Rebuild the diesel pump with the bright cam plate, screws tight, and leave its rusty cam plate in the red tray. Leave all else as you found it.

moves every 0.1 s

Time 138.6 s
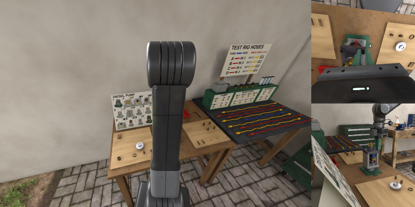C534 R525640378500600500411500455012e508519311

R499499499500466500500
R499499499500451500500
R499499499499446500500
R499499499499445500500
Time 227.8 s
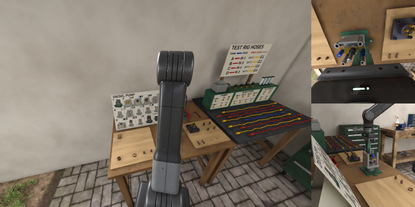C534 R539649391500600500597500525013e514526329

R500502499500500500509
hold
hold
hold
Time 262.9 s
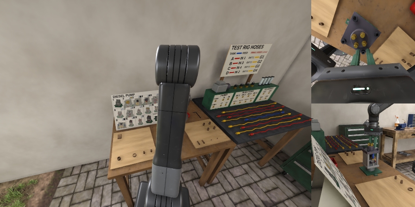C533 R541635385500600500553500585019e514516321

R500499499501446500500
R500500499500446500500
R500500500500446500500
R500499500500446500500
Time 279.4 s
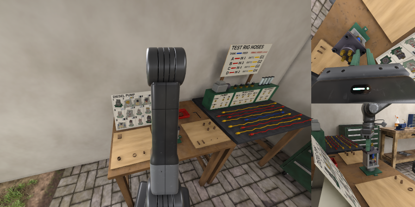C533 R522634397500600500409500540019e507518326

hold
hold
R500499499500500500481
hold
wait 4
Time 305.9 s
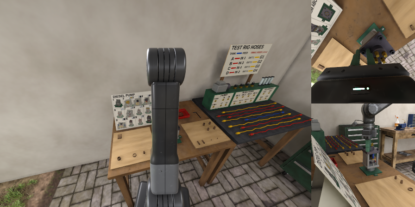C533 R522635397500600500594500465019e507518327

R500499499501446500500
R500499499500447500500
R500500499500447499500
R500500499500446499500
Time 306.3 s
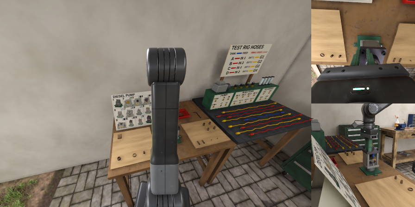C533 R522635397500600500589500545019e507518327

R500499499500446500500
R500499499500446500500
R500500499500446500500
R500500499500446500500
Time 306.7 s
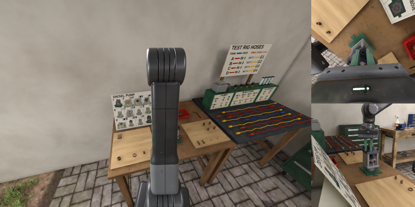C533 R522635397500600500526500597019e507518327

R500499499500447500500
R500499499500447500500
R500499499501446500500
R500499499501446500500
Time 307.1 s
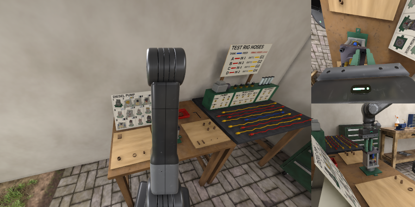C533 R522635397500600500447500585019e507518326

R500499499500446500500
R500500499500459500500
R500500499500481500500
R500499499500495500500
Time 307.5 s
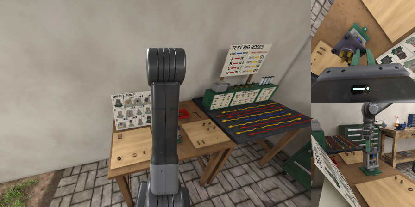C533 R522635396500600500409500542019e507518326

hold
hold
R500500499500501500481
hold
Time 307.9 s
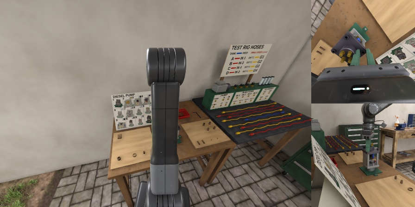C533 R522635397500600500409500541019e507518327

hold
hold
hold
hold
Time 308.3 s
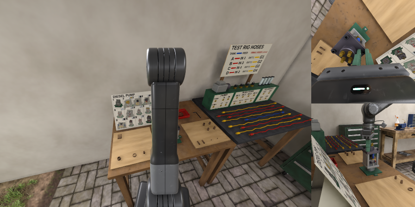C533 R522635397500600500409500541012e507518327

R500499499500512500500
R500499499500534500500
R500499499500549500500
R500499499500553500500
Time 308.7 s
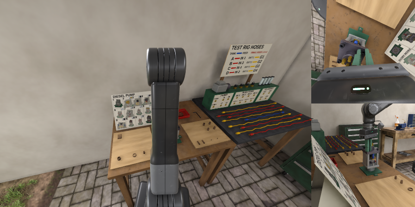C533 R522635396500600500444500583012e507518327

R500499499500554500500
R500499499500554500500
R500499499500554500500
R500499499500554500500
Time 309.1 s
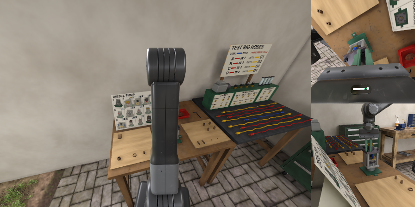C533 R522636396500600500524500597012e507518327

R500499499500553500500
R500499499500553500500
R500499499500554500500
R500499499500554500500
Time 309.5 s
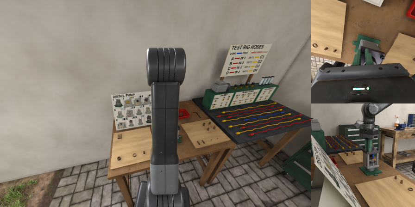C533 R522636396500600500582500557012e507518327

R500499499500554500500
R500499499500554500500
R500499499500554500500
R500499499500554500500
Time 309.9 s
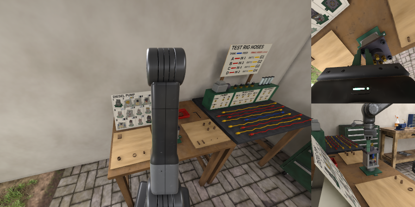C533 R522636396500600500595500468012e507518327

R500499499500553500500
R500499499500553500500
R500499499500554500500
R500499499500554500500
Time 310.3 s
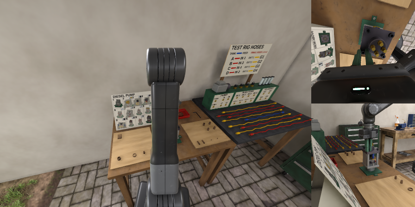C533 R522636396500600500541500409012e507518327

R500499499500554500500
R500499499501554500500
R500499499501554500500
R500499499500555500500
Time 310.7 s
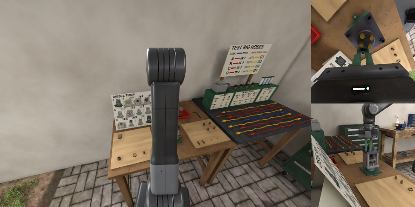C533 R522636397500600500460500408013e507518327

R500499499500555500500
R500500499500554500500
R500500499500542500500
R500500499500520500500
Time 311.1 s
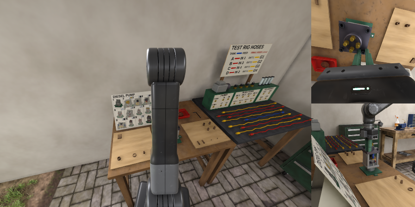C533 R522636397500600500411500454012e507518327

hold
hold
R500499499500500500514
R500499499500500500507
hold
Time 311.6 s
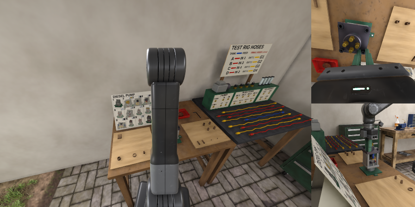C533 R522636396500600500411500455022e507518327

hold
hold
hold
hold
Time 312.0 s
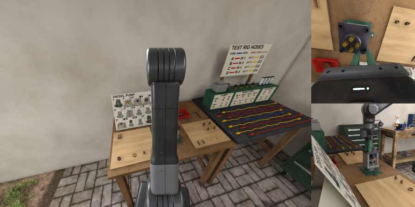C533 R522635396500600500411500455019e507518327

R500498499500494500500
R500495499500487500500
R500490499501475500500
R500486499501463500500
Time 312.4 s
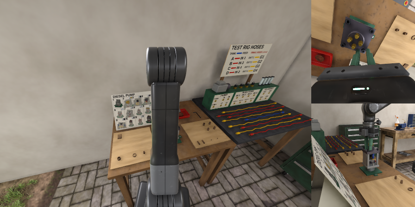C533 R522633396500600500428500431019e507517325

R500485499500455500500
R500486499499451500500
R500487499500449500500
R501487500500448500500
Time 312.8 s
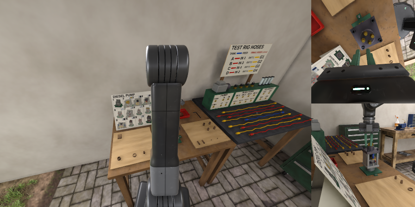C533 R522627396500600500485500401019e507516321

R502488500500448500500
R504491500500448500500
R507495500500448500500
R509498501500448500500
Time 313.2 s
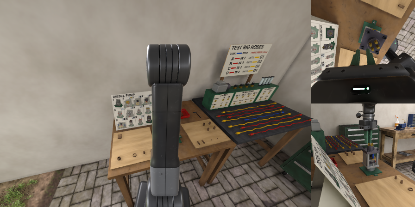C533 R524623397500600500561500421019e508515320

R510500502500448500500
R510500502500448500500
R510500502500448500500
R510500501500448499500
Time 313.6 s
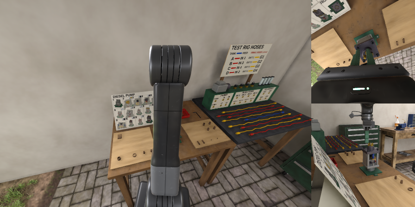C533 R529624398500600500600500499019e509516322

R510499501500448499500
R510499502500448500500
R510499502500449500500
R510499502500449500500
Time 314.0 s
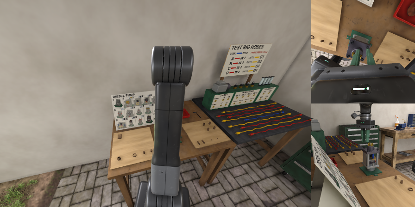C534 R532629397500600500570500571019e510522320

R510500501500448500500
R510500501501448500500
R508502501501448500500
R505506501500448500500
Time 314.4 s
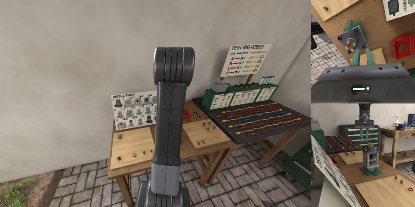C534 R536630397500600500508500600019e512523322

R502509500500448499500
R500511499501449500500
R500510499500454500500
R500509499500460500500
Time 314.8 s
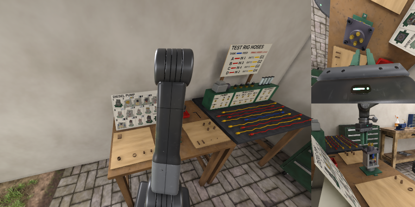C533 R538629400500600500431500573019e513518328

R499509499501470500500
R500509498501480500500
R500509499500490500500
R500508499
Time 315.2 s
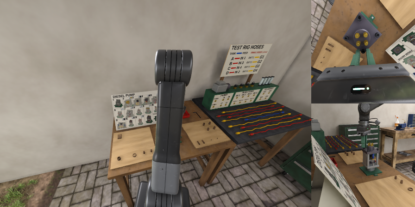C533 R538633400500600500415500553019e513519330

R500505499
hold
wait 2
R500499499500500500481
hold
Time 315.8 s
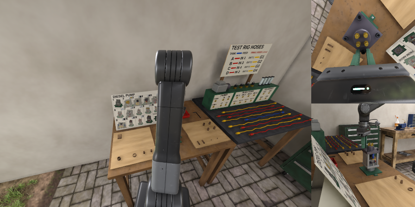C534 R537640398500600500415500552019e513525328

hold
hold
hold
hold
R500499499500512500500
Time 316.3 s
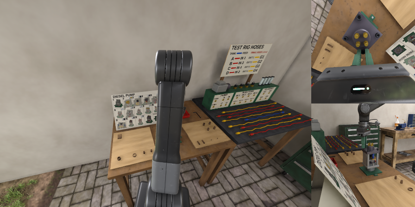C533 R538634400500600500415500553012e513520331

R500499499500534500500
R500499499500549500500
R500499499500553500500
R500499499500554500500
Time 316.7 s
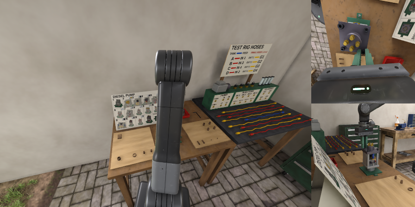C533 R538634400500600500465500594012e513520331

R500499499500554500500
R500499499500554500500
R500499499500554500500
R500499499500553500500
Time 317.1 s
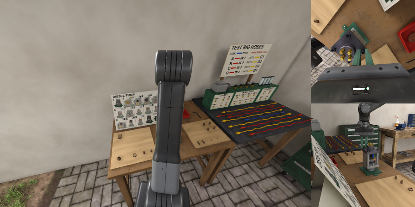C533 R538634400500600500546500589012e513520330

R500499499500553500500
R500499499500554500500
R500499499500554500500
R500499499500554500500
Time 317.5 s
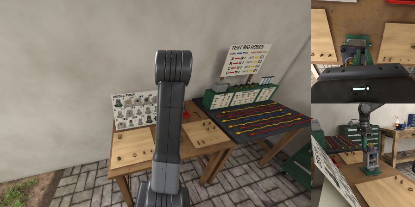C533 R538634400500600500596500526012e513520330

R500499499500554500500
R500499499500554500500
R500499499500554501500
R500499499500553501500
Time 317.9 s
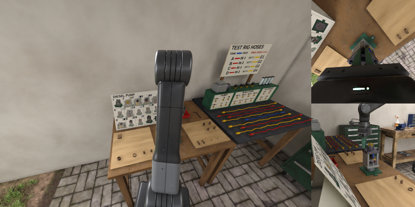C533 R537634400500600500584500446012e513520330

R500499499500553500500
R500499499500554500500
R500499499500554500500
R500499499500554500500
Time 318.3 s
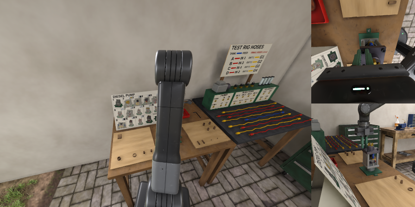C533 R537635400500600500518500402012e513520331

R501499499500554500500
R501499499500554500500
R500499499500554500500
R500499499500554500500
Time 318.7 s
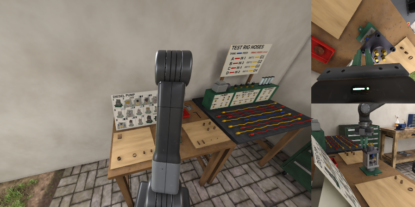C533 R538635400500600500447500415012e513520331

R500499499500554500500
R500499499500541500514
R500499499500519500507
hold
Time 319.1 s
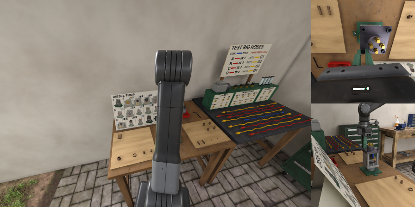C533 R537635400500600500405500468012e513520331

hold
hold
hold
R500500499500488500500
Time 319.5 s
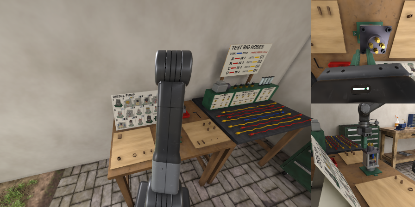C534 R536640398500600500406500467019e513525328

R500500499500466500500
R500499499500451500500
R500499498500446500500
R500499499500446500500
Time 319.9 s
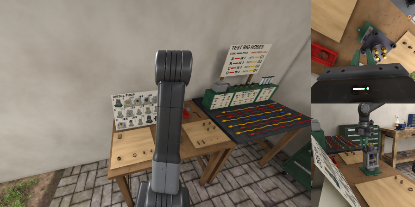C534 R536640398500600500437500422019e513526328

R500499499500446500500
R500500499500446500500
R500500499500446500500
R499499499500447500500
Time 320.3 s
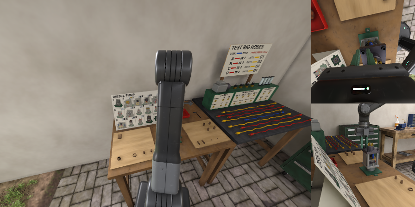C534 R537640398500600500526500403019e513526328

R499499499500447500500
R500499499500446500500
R500499499500446500500
R500499499500446500500
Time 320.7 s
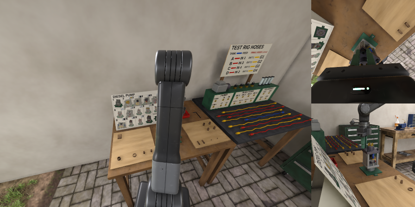C534 R536640398500600500589500453019e513526328

R500500499500446500500
R500500499500446500500
R500499499500446500500
R500499499500447500500
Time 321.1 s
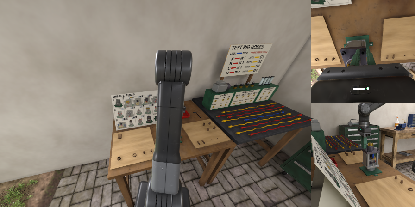C534 R537640398500600500594500534019e513526328

R500499499500447500500
R500499499500446500500
R499499499501446500500
R499500499501446500500
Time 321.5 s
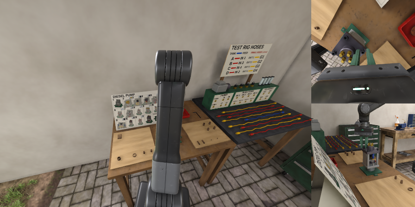C534 R536640398500600500538500592019e513525328

R500500499500446500500
R500499499500446500500
R500499499500447500500
R500499498500447500500
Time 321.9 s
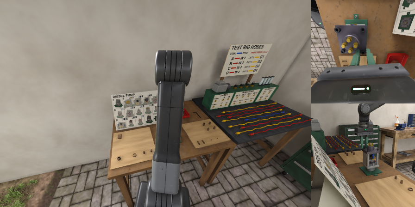C534 R536640398500600500458500591019e513526328

R500500499500446500500
R500499499501458500500
R500499499501481500500
R500499499500496500500
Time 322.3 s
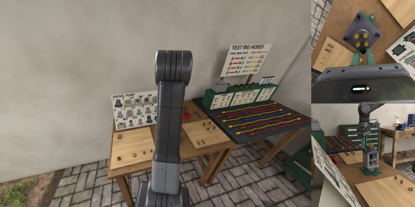C534 R537640398500600500415500552019e513525327

hold
hold
R500499499500500500481
hold
hold
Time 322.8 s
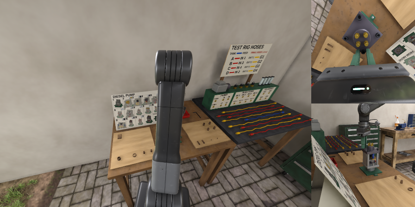C534 R537640398500600500414500552019e513526328

hold
hold
hold
R500500498500513500500
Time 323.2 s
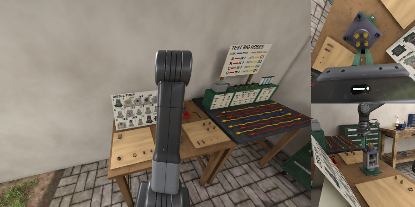C533 R538634400500600500415500553012e513520331

R500500498500535500500
R500500498500549500500
R500500499500553500500
R499500499500553500500
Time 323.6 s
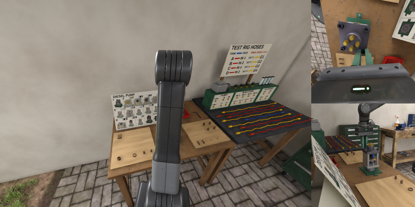C534 R537640398500600500455500589012e513525328

R499500499500553500500
R499500499500554500500
R499500499500554500500
R500500499500554500500
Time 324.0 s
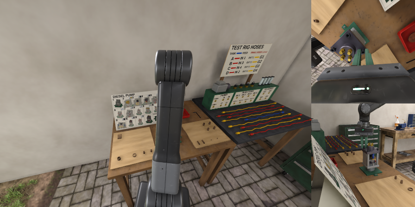C534 R536640398500600500545500589012e513525328

R500500499500554500500
R500500499500554500500
R500500500500554500500
R500500500500554500500
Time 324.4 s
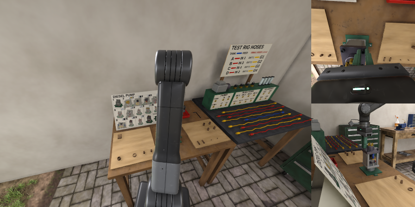C533 R538635400500600500597500526012e513520331

R500500500500553500500
R500500500500553500500
R500500500501554500500
R500500500501554500500
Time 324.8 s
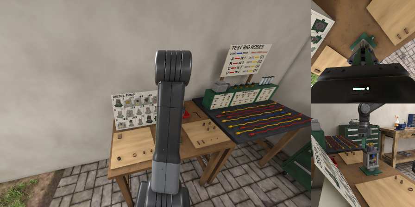C533 R537635400500600500585500447012e513520331

R500500500500554500500
R500500500500554500500
R501500499501554500500
R501500499501554500500
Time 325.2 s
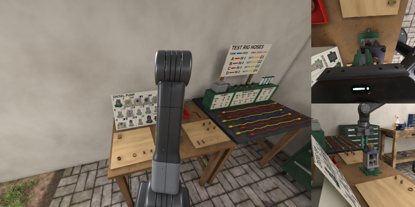C533 R537635400500600500517500402012e513520331

R501500499500554500500
R501500499500553500500
R501500499500553500500
R501500499500554500500
